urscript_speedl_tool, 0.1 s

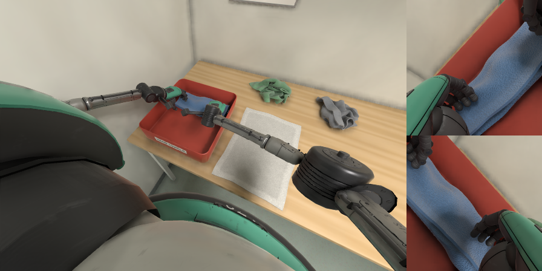R 39 523 447, 10 98 19, 18 -21 96, 56, tips 15 11 124, 21 82 125, 4 83 125, -12 83 122, -27 85 109. L -137 522 540, 10 97 21, -64 22 -73, 57, tips 15 -11 124, 21 -83 125, 4 -82 125, -12 -82 121, -28 -85 109. Base. Head 26 54. Camera 1358, -2 84 54, 100 2 0

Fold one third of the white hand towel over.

speedl(in_tool([-0.004, 0.026, -0.086, 0.15, 0.05, 0.01]), a=5) # right
rq_move(104) # right
set_thumb([0.000, 0.000, 0.000]) # right
set_index([0.000, 0.000, 0.000]) # right
set_middle([0.000, 0.000, 0.000]) # right
set_ring([0.000, 0.000, 0.000]) # right
set_little([0.000, 0.000, 0.000]) # right
speedl(in_tool([0.006, 0.004, -0.092, -0.20, -0.01, 0.02]), a=5) # left
rq_move(104) # left
set_thumb([0.000, 0.000, 0.000]) # left
set_index([0.000, 0.000, 0.000]) # left
set_middle([0.000, 0.000, 0.000]) # left
set_ring([0.000, 0.000, 0.000]) # left
set_little([0.000, 0.000, 0.000]) # left
set_base([0.000, 0.000, 0.00])
set_head([0.00, 0.00])
